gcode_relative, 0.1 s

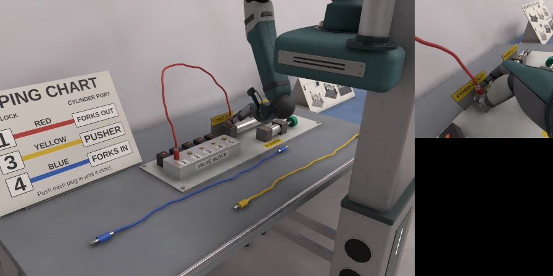R 446 -92 921, 76 34 -55, 38 -92 -4, 13, tips 15 27 125, 16 67 126, 6 43 73. Base. Camera -290 907 1403, 59 -70 -41, -76 -65 1

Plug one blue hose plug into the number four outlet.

G91 G1 X-4.3 Y-1.8 Z2.5 A0.0 B0.0 C-0.5 S12.8
